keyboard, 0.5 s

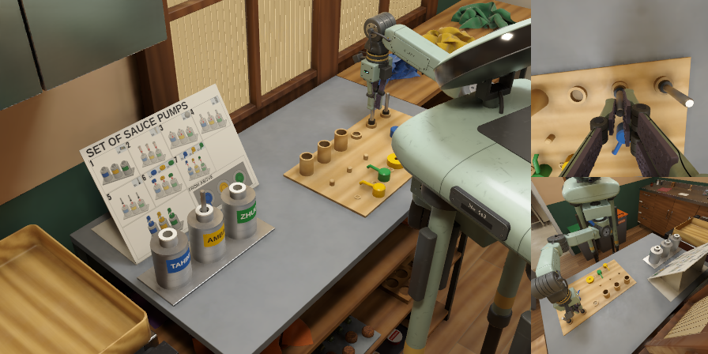R 304 952 1636, 0 100 0, 76 0 65, 9. Base. Camera 1042, -2 60 80, 100 3 0

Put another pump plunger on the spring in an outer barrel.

> a51 r50 s76 x9
